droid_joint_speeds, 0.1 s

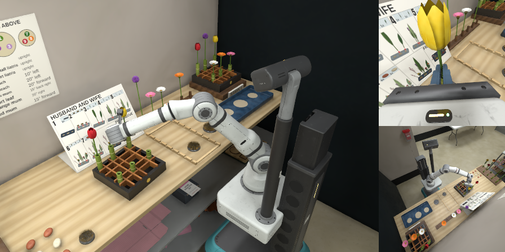R joints -49 37 75 -60 82 109, 610 335 172, 60 -61 -52, -70 -71 1, 5. Torso joints 296. Base. Camera -425 988 1034, 56 -59 -58, -74 -67 -2

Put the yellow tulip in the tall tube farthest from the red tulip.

[0.01, 0.04, 0.02, -0.01, -0.03, 0.04, 0.82, 0.000, 0.000, 0.000, 0.00]
